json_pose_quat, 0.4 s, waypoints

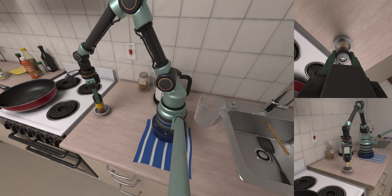R 403 5 117, -1 0 -100, -68 74 1, 44. Camera 4 379 516, 22 -73 -64, -96 -29 0
{"arm": {"position": [0.403, 0.005, 0.117], "rotation": [0.005, 0.362, -0.932, -0.002], "gripper": 0.044}}

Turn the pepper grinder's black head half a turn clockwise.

{"arm": {"position": [0.404, 0.005, 0.117], "rotation": [0.002, 0.362, -0.932, -0.002], "gripper": 0.065}}
